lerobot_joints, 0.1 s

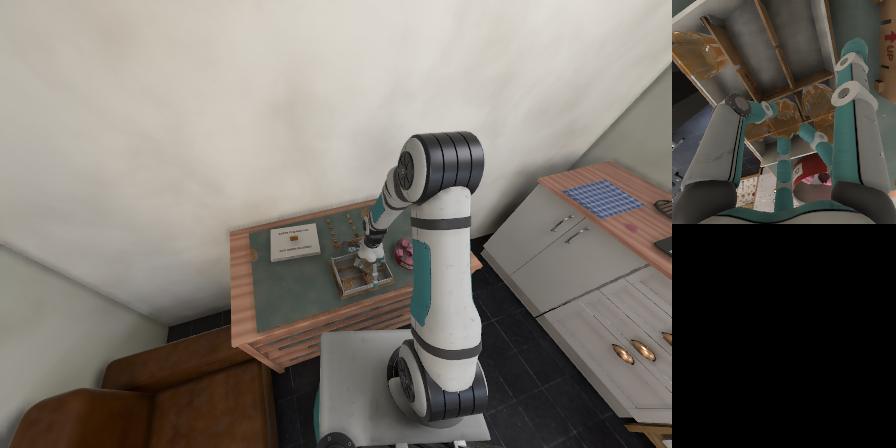R joints -5 35 123 -1 22 68, 483 38 79, 0 -1 -100, 47 -88 0, 36, tips 0 -26 145, 95 -31 143, 15 21 145, -15 21 146, -99 -32 141. Torso joints 838. Base. Camera 19 185 899, 64 -2 -77, -3 -100 0
{"j1.pos": -5.2, "j2.pos": 35.1, "j3.pos": 122.8, "j4.pos": -0.7, "j5.pos": 22.3, "j6.pos": 67.8, "grip.pos": 23, "thumb_x.pos": 0.0, "thumb_y.pos": -25.7, "thumb_z.pos": 145.3, "index_x.pos": 94.7, "index_y.pos": -30.7, "index_z.pos": 143.4, "middle_x.pos": 15.4, "middle_y.pos": 20.9, "middle_z.pos": 145.5, "ring_x.pos": -15.3, "ring_y.pos": 21.0, "ring_z.pos": 146.0, "little_x.pos": -99.0, "little_y.pos": -32.1, "little_z.pos": 140.7, "t1.pos": 837.8, "forward.pos": 0.0, "left.pos": 0.0, "turn_left.pos": 0.0}

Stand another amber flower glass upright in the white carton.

{"j1.pos": -5.2, "j2.pos": 37.2, "j3.pos": 122.5, "j4.pos": -0.8, "j5.pos": 20.3, "j6.pos": 67.9, "grip.pos": 13, "thumb_x.pos": 0.0, "thumb_y.pos": -12.6, "thumb_z.pos": 139.1, "index_x.pos": 99.5, "index_y.pos": -32.3, "index_z.pos": 139.3, "middle_x.pos": 7.8, "middle_y.pos": 10.6, "middle_z.pos": 140.1, "ring_x.pos": -7.9, "ring_y.pos": 10.9, "ring_z.pos": 140.6, "little_x.pos": -99.7, "little_y.pos": -32.2, "little_z.pos": 140.2, "t1.pos": 837.8, "forward.pos": -0.1, "left.pos": 0.0, "turn_left.pos": 0.0}
